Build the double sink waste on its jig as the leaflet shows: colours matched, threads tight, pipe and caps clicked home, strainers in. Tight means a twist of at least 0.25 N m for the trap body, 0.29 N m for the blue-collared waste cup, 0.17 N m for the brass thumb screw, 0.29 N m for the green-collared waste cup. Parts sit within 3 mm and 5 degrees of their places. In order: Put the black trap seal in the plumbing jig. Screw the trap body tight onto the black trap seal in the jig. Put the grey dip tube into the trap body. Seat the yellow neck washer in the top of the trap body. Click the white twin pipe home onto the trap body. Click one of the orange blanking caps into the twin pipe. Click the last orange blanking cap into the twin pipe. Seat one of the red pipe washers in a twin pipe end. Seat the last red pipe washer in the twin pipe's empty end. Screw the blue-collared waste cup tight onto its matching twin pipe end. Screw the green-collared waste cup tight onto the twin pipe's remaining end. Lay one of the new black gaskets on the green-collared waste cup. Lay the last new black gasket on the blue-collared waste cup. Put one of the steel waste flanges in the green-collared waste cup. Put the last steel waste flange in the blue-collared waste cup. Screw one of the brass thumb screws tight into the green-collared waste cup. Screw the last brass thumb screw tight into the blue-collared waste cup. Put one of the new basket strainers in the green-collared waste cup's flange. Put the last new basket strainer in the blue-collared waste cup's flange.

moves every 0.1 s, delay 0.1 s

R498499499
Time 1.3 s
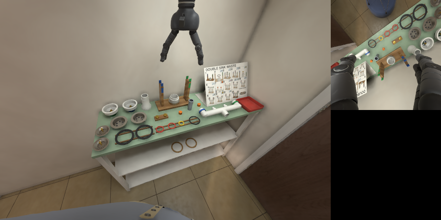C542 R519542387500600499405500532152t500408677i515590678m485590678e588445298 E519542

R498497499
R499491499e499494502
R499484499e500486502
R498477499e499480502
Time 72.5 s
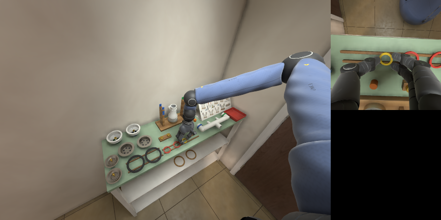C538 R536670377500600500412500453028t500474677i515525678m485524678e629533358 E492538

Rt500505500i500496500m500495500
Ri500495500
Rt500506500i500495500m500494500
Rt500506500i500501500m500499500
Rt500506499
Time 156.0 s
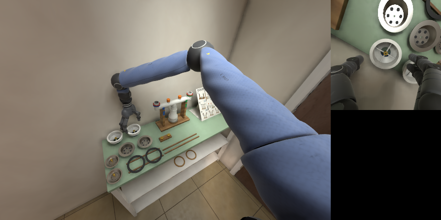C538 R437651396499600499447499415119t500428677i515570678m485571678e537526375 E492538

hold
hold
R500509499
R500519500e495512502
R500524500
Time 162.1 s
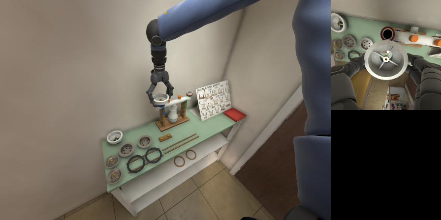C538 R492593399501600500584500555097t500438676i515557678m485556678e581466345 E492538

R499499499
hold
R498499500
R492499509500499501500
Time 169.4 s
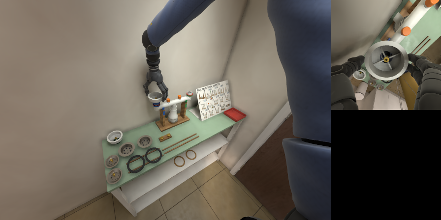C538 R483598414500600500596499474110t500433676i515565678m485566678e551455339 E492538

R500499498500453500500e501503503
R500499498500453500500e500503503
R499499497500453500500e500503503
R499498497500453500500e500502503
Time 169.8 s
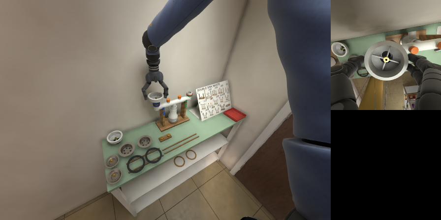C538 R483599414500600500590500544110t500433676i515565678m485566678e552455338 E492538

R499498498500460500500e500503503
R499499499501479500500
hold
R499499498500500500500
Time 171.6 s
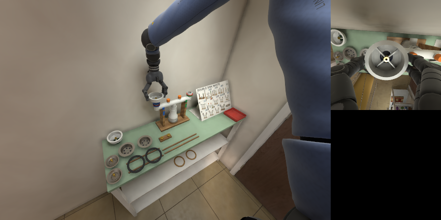C538 R483599414500600500595500531097t500438677i515558678m485558678e563465347 E492538

R499499500499552500500i500491500
R499499500499552500500i500492500
R499498500500551499500e508518513
R500498500500551499500
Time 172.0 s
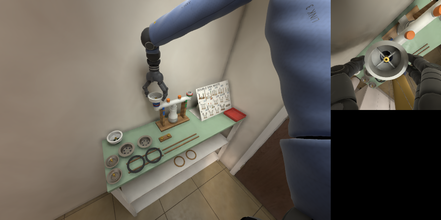C538 R483599414499600499589500455097t500438677i515558678m485557678e569473353 E492538

R499498500500551500500e508518511
R500499500500551500500
R501498500500551500500
R501499499499550500500e506517510
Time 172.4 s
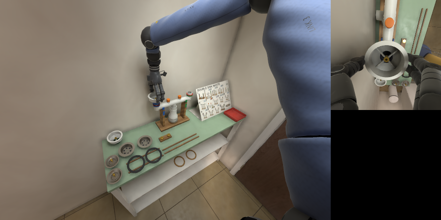C538 R484599414499600500532500405097t500438677i515558678m485558678e574480357 E492538

R501499499499549500500
R500498499500549500500
R500498499499549500500
R501499498499549500500e503515508
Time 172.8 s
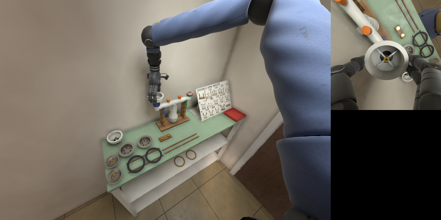C538 R484599414499600501459500409097t500438677i515558678m485558678e578487361 E492538

R501498498499549500500
R500498498499549500500
R500498498499549500500e502515507
R500498498500549500500
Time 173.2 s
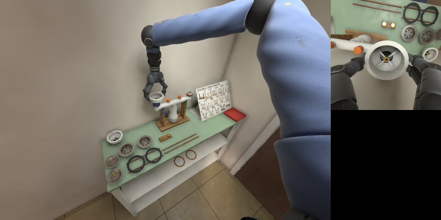C538 R484599414500600500408500460097t500439677i515558678m485558678e580492363 E492538

R500498497500548500500
R499498497500548501500e503513506
R499499498500547501500
R499498497500544501500e501511505
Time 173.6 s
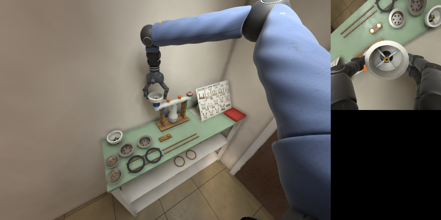C538 R484599414500600501405500532097t500439677i515559678m485559678e580498365 E492538

R499498498500543501500e497495498
R498498498500543501500e493478491
R499498497500537501500e494480492
R499498498500520501500
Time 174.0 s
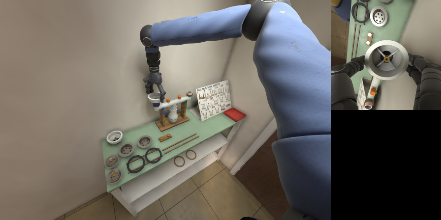C538 R484599413501600500444500583097t500439677i515559678m485558678e578492363 E492538

hold
hold
hold
R499498498501499500500t500505500i500494500m500495500e498497499
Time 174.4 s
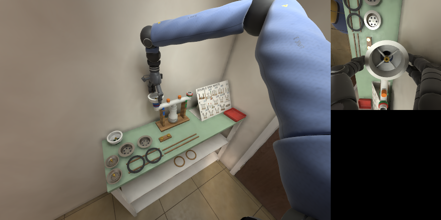C538 R484600413500600500453500588097t500439677i515559678m485558678e578491363 E492538

Rt500501500i500499500m500499500e496493497
Rt500499500i500501500m500501500e496492496
R499498498501496500500t500498500i500503500m500503500e496492496
R499498499501481500500t500496500i500503500m500503500e496492496
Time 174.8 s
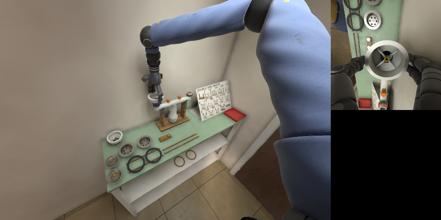C538 R484599413501600500452500588100t500438677i515560678m485560678e577487361 E492538

R499498499500465500500t500495500i500505500m500505500
R499498499500456500500i500505500e499497499
R499499499501453500500t500498500i500503500m500503500
R500499499501452500500i500501500e496491495
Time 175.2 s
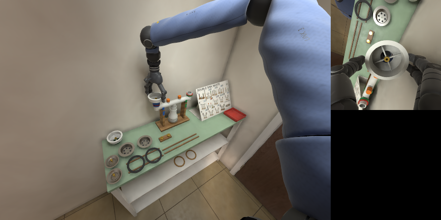C538 R484599414500600501414500551109t500433677i515566678m485565678e576484359 E492538

R500499499500451500500
R499497500500451500500e492488493
R499498500500451500500
R499498500501450500500e489486493
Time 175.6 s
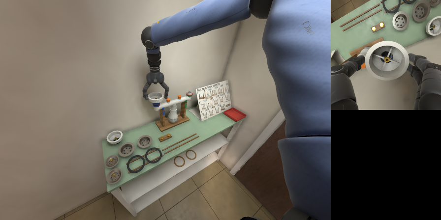C538 R484599414499600500402500480110t500433677i515566678m485565678e573478355 E492538

R499499499501449500500
R498498499501449500500
R499499499500450499500e485487492
R499499500500450499500
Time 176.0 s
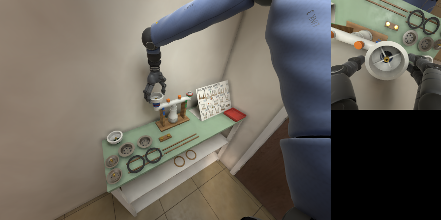C538 R484599414499600500443499418110t500433677i515566678m485565678e568471351 E492538

R497498499500449500500e484486490
R498498499500448500500
R498498498501448500500
R498498498501447500500e482486489
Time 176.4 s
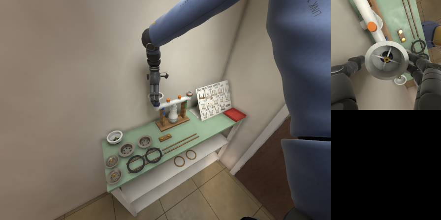C538 R484599415500600499518499402110t500433677i515566678m485565678e562464346 E492538

R499499498500447500500
R499498498500448500500e480487489
R498499499500449500500
R498498498501451500500e486493493
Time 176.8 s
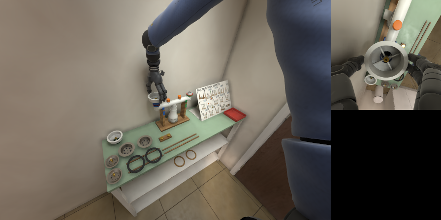C538 R484599414500600499583499444110t500433677i515566678m485565678e552457340 E492538

R499499498501453501500e495499499
R500499498500454500500e499502502
R500498498500453500500e499503503
R499499498500453500500e499503503
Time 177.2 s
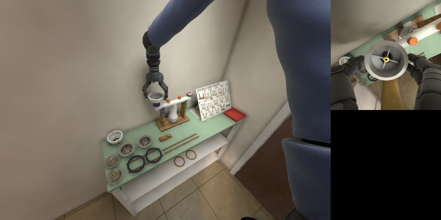C538 R483599414501600499599500512110t500433677i515566678m485565678e551456339 E492538

R499498498500454500500e499503503
R499498497500454500500e499503503
R499498498501464500500e499503502
R499499498501482500500
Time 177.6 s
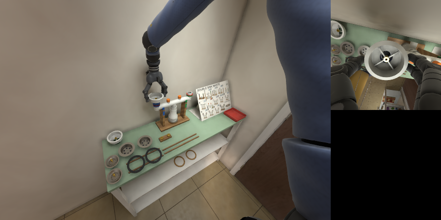C538 R484599414500600499569500573110t500433677i515566678m485565678e552455339 E492538

hold
hold
hold
R499499499t500506500i500495500m500496500e502506507
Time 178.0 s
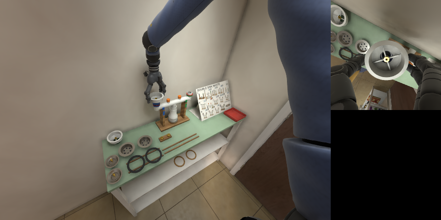C538 R483599414500600500562500578110t500433677i515566678m485565678e551455338 E492538

Re505509510
R499499499500501500500i500495500m500496500e506510510
Rt500497500i500495500m500495500e507511510
R499499499500501500500i500495500e506510509
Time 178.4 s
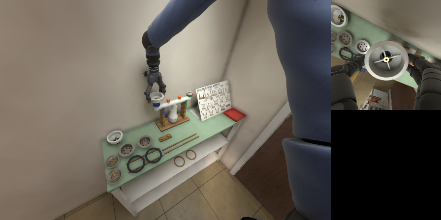C538 R483599414500600500563500578101t500437677i515561678m485562678e555458341 E492538

R499499499500504500500i500495500m500495500e505510509
R498499498500518500500i500499500m500495500e508512511
R499499499500534500500t500504500i500498500m500498500
R499499499500545500500t500509500i500495500m500496500
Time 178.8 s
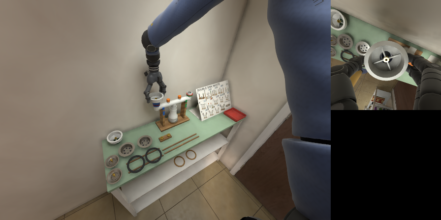C538 R483599414500600500576500565102t500434677i515559678m485559678e559462344 E492538

R498499499500551500500t500513500i500492500m500493500
R498498499500552500500i500492500m500492500
R499498499499552500500t500511500i500490500m500490500e511519514
R499498499499551500500
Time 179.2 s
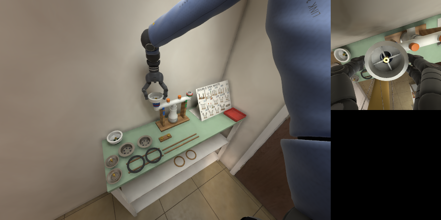C538 R483600414500600499600500495096t500439677i515557678m485558678e566469350 E492538

R499498499500550500500i500491500
R499498499500551500500
R499498500500551499500e507518512
R499498500500551499500
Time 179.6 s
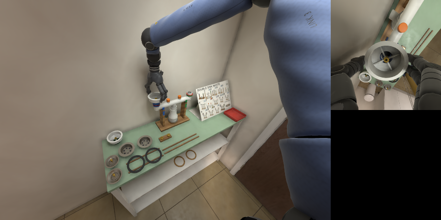C538 R483600414499600499568500427096t500439676i515556678m485557678e572477355 E492538

R499498499500550500500e507517510
R500498499499550500500
R500498499499550500500
R500498499500550500500e506517509
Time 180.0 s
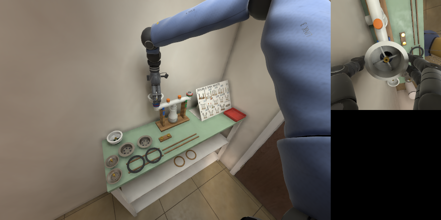C538 R484600414499600500499500400096t500439676i515557678m485558678e576484359 E492538

R500498499500549500500
R500498499499548500500e504515508
R500498499499548500500
R500498498499549500500e503515507
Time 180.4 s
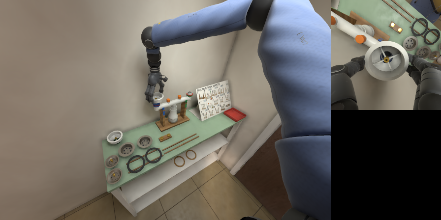C538 R484600414499600501432500427096t500439676i515557678m485558678e578490362 E492538

R500498498500549500500
R500498498500549500500
R499498498499548501500e503514506
R499498499500548501500
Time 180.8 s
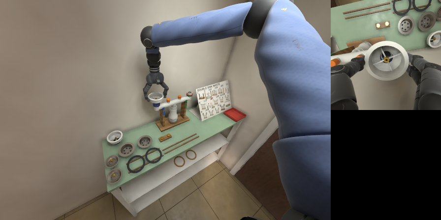C538 R484600414500600501400500492095t500439676i515557678m485558678e580495364 E492538

R500498498500546501500
R499498498500544501500e502511505
R500498499500543501500e497496499
R499498498500543501500e498495498
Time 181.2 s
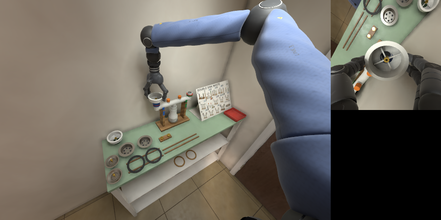C538 R484600413501600501418500557095t500439676i515557678m485558678e580497365 E492538

R499498498500540501500
R500498499500525501500
R500498499501509500500
R500498498501501500500
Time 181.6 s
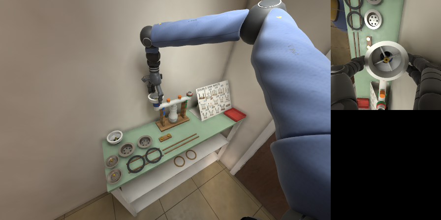C538 R484600413501600500453500588096t500439676i515557678m485558678e580498366 E492538

hold
R499499498500500500500
hold
hold
